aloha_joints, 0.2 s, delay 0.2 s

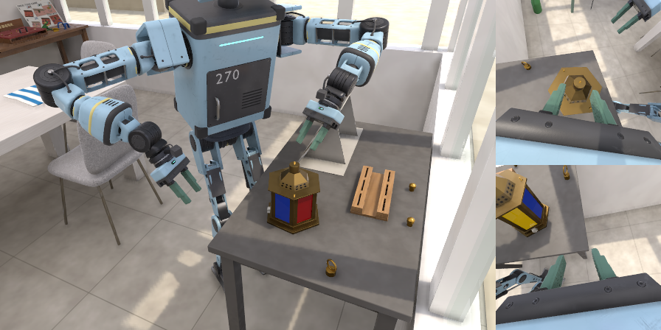R joints 36 89 -50 127 -113 34 8, 382 -347 174, 47 35 -81, 59 -81 -1, 50. L joints 105 34 -104 104 -75 37 -23, 465 10 265, 8 -66 -75, -99 -12 0, 47. Torso joints 498. Base. Camera 1179 -611 806, -72 42 -55, 52 85 -4
[1.840, 0.601, -1.817, 1.807, -1.305, 0.654, -0.409, 0.43, 0.623, 1.549, -0.877, 2.217, -1.966, 0.592, 0.140, 0.45, 0.498, 0.000, 0.000, 0.000]

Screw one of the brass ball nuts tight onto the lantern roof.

[1.857, 0.790, -1.784, 1.862, -1.191, 0.745, -0.583, 0.43, 0.625, 1.552, -0.876, 2.218, -1.964, 0.592, 0.140, 0.45, 0.497, 0.000, 0.000, 0.000]
